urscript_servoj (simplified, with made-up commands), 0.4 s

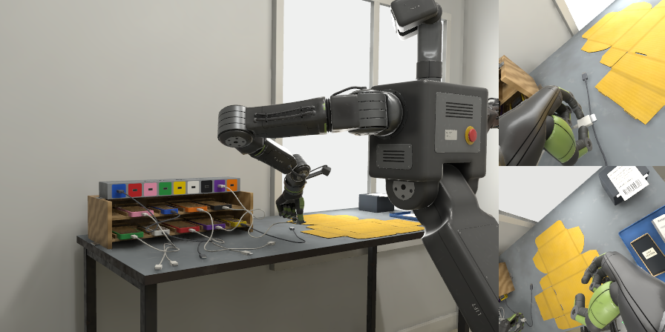R joints 118 79 -117 76 -51 76 -121, 471 -420 265, -3 91 -42, 55 -33 -77, 8, tips 17 30 107, 18 64 108, 6 44 74, -10 40 66, -21 39 59. L joints 84 47 -114 121 -148 48 -95, 423 95 44, -5 -16 -99, -94 33 -1, 4, tips 18 -33 107, 20 -59 109, 6 -45 63, -10 -42 56, -22 -41 51. Torso joints 422. Base. Camera -742 1110 303, 82 -58 -5, -58 -82 1
right: servoj([2.0641, 1.3717, -2.0464, 1.3300, -0.8853, 1.3231, -2.1116])
right: rq_move(233)
right: set_thumb([0.017, 0.030, 0.107])
right: set_index([0.018, 0.064, 0.108])
right: set_middle([0.006, 0.044, 0.074])
right: set_ring([-0.010, 0.040, 0.066])
right: set_little([-0.021, 0.039, 0.059])
left: servoj([1.4628, 0.8129, -1.9872, 2.1198, -2.5863, 0.8341, -1.6619])
left: rq_move(244)
left: set_thumb([0.018, -0.033, 0.107])
left: set_index([0.020, -0.059, 0.109])
left: set_middle([0.006, -0.045, 0.063])
left: set_ring([-0.010, -0.042, 0.056])
left: set_little([-0.022, -0.041, 0.051])
set_torso([0.422])
set_base([0.000, 0.000, 0.0000])

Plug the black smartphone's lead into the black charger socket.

right: servoj([2.0643, 1.3711, -2.0462, 1.3284, -0.8849, 1.3239, -2.1119])
right: rq_move(232)
right: set_index([0.018, 0.063, 0.108])
right: set_middle([0.006, 0.044, 0.075])
left: servoj([1.5116, 0.8582, -1.8996, 2.1968, -2.5433, 1.1592, -1.3589])
left: rq_move(255)
left: set_thumb([0.019, -0.048, 0.098])
left: set_index([0.022, -0.043, 0.098])
left: set_ring([-0.010, -0.043, 0.056])
left: set_little([-0.021, -0.041, 0.052])
set_base([0.000, 0.000, -0.0001])
